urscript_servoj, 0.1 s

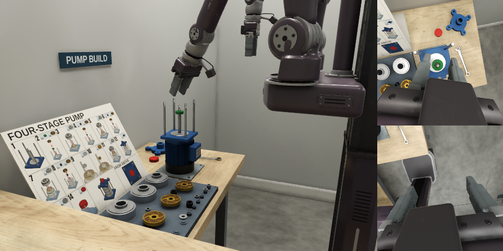R joints 25 -4 0 132 0 51 -29, 286 -295 1156, 1 0 -100, 6 -100 0, 94. L joints -19 1 49 100 1 0 -1, 461 51 1027, 47 -16 -87, -32 -95 0, 36. Torso joints 778. Base. Camera -24 996 1180, 41 -88 -26, -91 -42 0
servoj([0.4427, -0.0708, 0.0086, 2.3022, 0.0068, 0.8933, -0.5044]) # right
rq_move(0) # right
servoj([-0.3312, 0.0117, 0.8493, 1.7497, 0.0224, 0.0074, -0.0204]) # left
rq_move(158) # left
set_torso([0.778])
set_base([0.000, 0.000, 0.0000])

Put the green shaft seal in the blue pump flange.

servoj([0.4423, -0.0714, 0.0087, 2.3029, 0.0066, 0.8922, -0.5039]) # right
servoj([-0.3276, -0.0586, 0.9463, 1.8248, -0.0171, -0.2539, 0.0172]) # left
set_base([0.000, 0.000, 0.0001])
